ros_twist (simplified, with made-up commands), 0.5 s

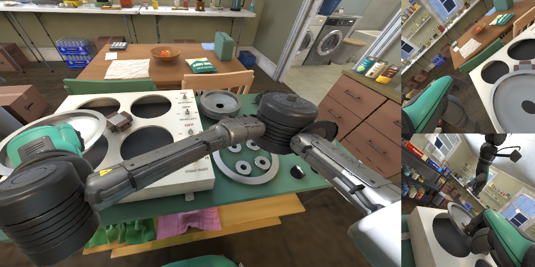R 388 220 937, 41 27 -87, 67 56 49, 0, tips 16 41 123, 21 54 126, 3 51 125, -12 55 121, -27 49 108. L 516 380 1024, 0 0 -100, -100 0 0, 96, tips 15 12 123, 21 -106 124, 4 -106 125, -13 -107 122, -28 -104 102. Base. Head -10 33. Camera 191 -15 1195, 67 -15 -73, -17 -98 4

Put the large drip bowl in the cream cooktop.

right_twist: {linear: {x: -0.012, y: 0.011, z: -0.018}, angular: {x: 0.00, y: 0.01, z: -0.02}}
right_gripper: {position: 0.000}
right_thumb: {thumb_x: 0.000, thumb_y: 0.000, thumb_z: 0.000}
right_index: {index_x: 0.000, index_y: 0.000, index_z: 0.000}
right_middle: {middle_x: 0.000, middle_y: 0.000, middle_z: 0.000}
right_ring: {ring_x: 0.000, ring_y: 0.000, ring_z: 0.000}
right_little: {little_x: 0.000, little_y: 0.000, little_z: 0.000}
left_twist: {linear: {x: 0.000, y: 0.000, z: 0.000}, angular: {x: 0.00, y: 0.00, z: 0.00}}
left_gripper: {position: 0.096}
left_thumb: {thumb_x: 0.000, thumb_y: 0.000, thumb_z: 0.000}
left_index: {index_x: 0.000, index_y: 0.000, index_z: 0.000}
left_middle: {middle_x: 0.000, middle_y: 0.000, middle_z: 0.000}
left_ring: {ring_x: 0.000, ring_y: 0.000, ring_z: 0.000}
left_little: {little_x: 0.000, little_y: 0.000, little_z: 0.000}
cmd_vel: {linear: {x: 0.000, y: 0.000}, angular: {z: 0.000}}
head: {pan: 0.00, tilt: 0.00}
